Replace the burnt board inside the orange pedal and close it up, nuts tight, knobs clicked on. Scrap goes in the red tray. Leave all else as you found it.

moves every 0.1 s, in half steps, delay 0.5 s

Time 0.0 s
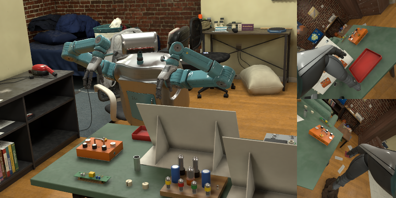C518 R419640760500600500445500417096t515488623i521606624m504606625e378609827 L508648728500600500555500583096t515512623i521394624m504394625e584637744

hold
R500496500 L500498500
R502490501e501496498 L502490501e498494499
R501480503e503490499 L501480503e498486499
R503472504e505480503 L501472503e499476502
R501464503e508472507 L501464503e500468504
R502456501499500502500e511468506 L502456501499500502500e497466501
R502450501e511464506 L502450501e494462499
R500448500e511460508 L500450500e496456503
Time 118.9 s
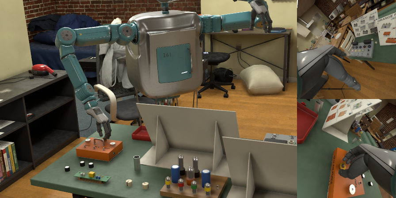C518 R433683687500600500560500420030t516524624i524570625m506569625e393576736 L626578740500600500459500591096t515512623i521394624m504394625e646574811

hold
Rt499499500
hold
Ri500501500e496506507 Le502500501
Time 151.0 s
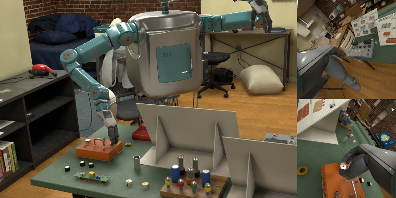C518 R445683672500600501518501402029t515525624i524569625m506569625e396613750 L626578740500600500459500591096t515512623i521394624m504394625e646574812

R503516499500518500500
R503510499500508500500
hold
R500502500
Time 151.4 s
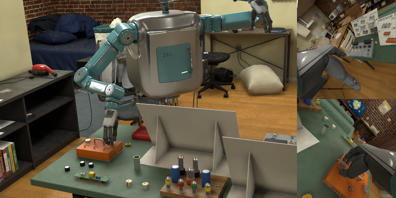C518 R445683672500600500462500408029t515525624i524569625m506569625e408631753 L626578740500600500459500591096t515512623i521394624m504394625e646574811

hold
Rt500502500i500499500m500498500
Rt500505500i500496500m500495500
R499500502500498500500e493494496
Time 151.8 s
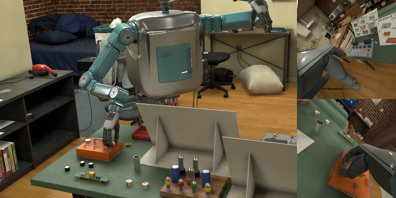C518 R445686672501600500450500413029t515525624i524569625m506569625e414636753 L626578740500600500459500591096t515512623i521394624m504394625e646574812

R499500502500496500500t500505500i500496500m500495500
R500502500500496500500t500505500i500496500m500498500
R500502500500496500500i500496500m501500500
R500502500500492500500t500502499i500501500m500498499
R500502500500460500500t500506498i499499499m500496498
R500502500502422501500t500510497i499496499m500493498
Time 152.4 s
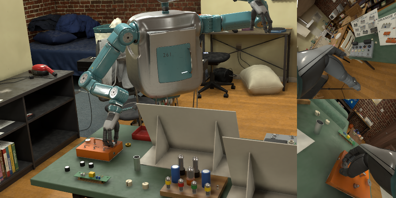C518 R445686672500600500451500413021t515529624i524565625m506565626e413636753 L626578740500600500459500591096t515512623i521394624m504394625e646574812

R499502502500402500500t500511497i499494499m500493498e419396486
R499502502500400500500
R502502501501414498500
R502502501501434498500
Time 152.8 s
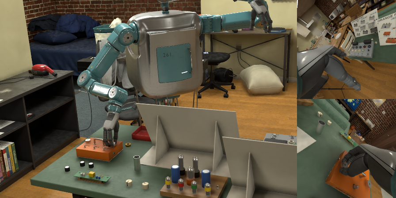C518 R445686672500600500464500407019t516531624i524565625m506564625e409632753 L626578740500600500459500591096t515512623i521394624m504394625e646574811

R501502503501446498500
R501502503501450498500
R499502502500454500500
R497502501500460500500
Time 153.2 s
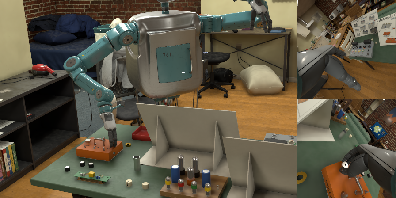C518 R445686672499600500531501405017t516531624i523563625m506563625e395609746 L626578740500600500459500591096t515512623i521394624m504394625e646574811

R498502499500462500500
R500502500500460500500
R502502501500460500500
R500502500502446501500
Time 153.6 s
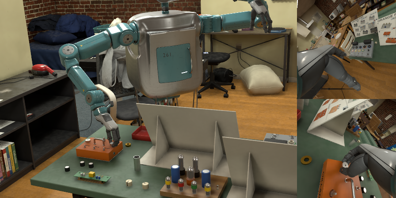C518 R445686672500600500564500423017t515531624i523563625m506563625e395595736 L626578740500600500459500591096t515512623i521394624m504394625e646574811

R500502500502422501500
R499502502501404498500
R500502500501396498500
R502502501500396500500
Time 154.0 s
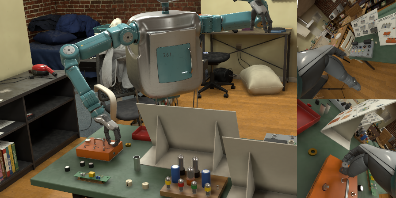C518 R445686672500600500583500444017t516531624i523563625m506563625e396598735 L626578740500600500459500591096t515512623i521394624m504394625e646574811

R502502501499396502500
R502502501501396503500
R502502501501396503500
R502502501501420503500t498511497m500495498
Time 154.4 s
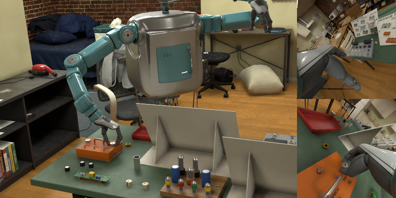C518 R445686672501600500600499506017t516531624i523564625m506563625e405612730 L626578740500600500459500591096t515512623i521394624m504394625e646574811

R502502501501460503500
hold
hold
hold
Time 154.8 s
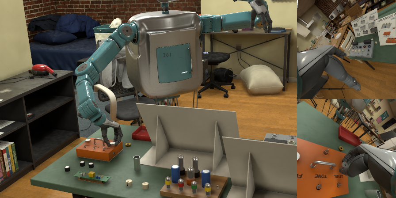C518 R445686671501600500575500567017t516531624i523563625m506563625e417616719 L626578740500600500459500591096t515512623i521394624m504394625e646574811

R499500502t499506498i500498499m500498499
R499498502502504501500t501500500i500501500m500499500
R500494500500508500500t500499500m500501500
R500486500500512500500t500499500i500502500m500502500
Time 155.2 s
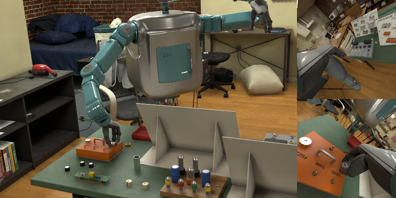C518 R445686671500600500554500584017t515530624i523563625m506562625e424617714 L626578740500600500459500591096t515512623i521394624m504394625e646574811

R499482502500524500500t500499500i500503500m500503500
R499484502500538500500t500498500i500503500m500503500
R500490500500564500500t500496500i500504500m500505500e449488536
R500498500500590500500
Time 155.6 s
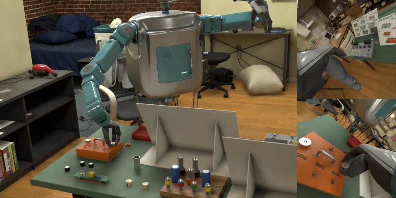C518 R445686671500600500556500583020t516528625i523564625m506563626e424617714 L626578740500600500459500591096t515512623i521394624m504394625e646574811

R499500502500602500500
R499500502500604500500
R500498500498604499500
R500498500498600499500e441428545
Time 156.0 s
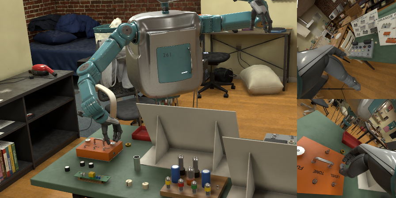C518 R445683672500600500578500563026t516526625i524567625m506567625e416615719 L626578740500600500459500591096t515512623i521394624m504394625e646574811

R502498501499582497500
R502500501499560497500
R501502498498550499500
R500502500500548500500
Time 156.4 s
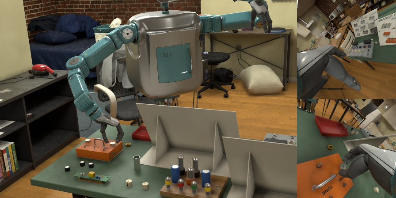C518 R445683672499600500600501491030t515524625i524569625m506569625e401608732 L626578740500600500459500591096t515512623i521394624m504394625e646574811

R502500501500544500500
R502498501498538499500
R502498501499534497500
R502500501501534498500
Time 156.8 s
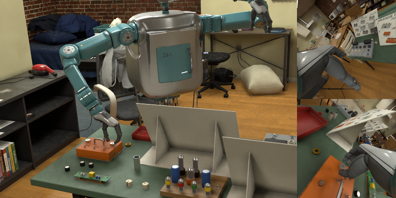C518 R445683672499600500583501444030t515524625i524569625m506569625e395595735 L626578740500600500459500591096t515512623i521394624m504394625e646574811

R503502499500534500500e494514515
R501500498500536500500
R500500500500552500500e496562541
R499500497500580500500
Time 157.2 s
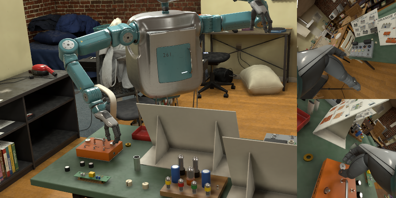C518 R445682672500600500563500423030t515524625i524569625m506569625e394589734 L626578740500600500459500591096t515512623i521394624m504394625e646574811

R496500498499600502500e527634560
R499498497499604502500
R503504499499588502500e565616519
R504514500500562500500
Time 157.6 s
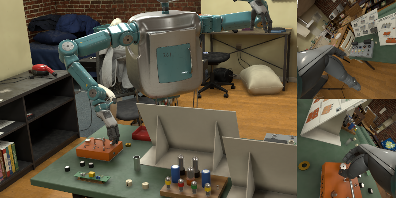C518 R446683672500600501538501407030t515524625i524569625m506569625e393596739 L626578740500600500459500591096t515512623i521394624m504394625e646574811

R504520502500538500500
R502518501502520501500
R503512499500510500500
hold
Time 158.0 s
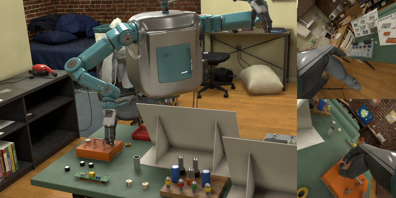C518 R445683672500600500468500405030t515524625i524569625m506569625e402622748 L626578740500600500459500591096t515512623i521394624m504394625e646574811

hold
Rt500502500m500499500
R500500500502498501500t500507500i500495500m500495500
hold
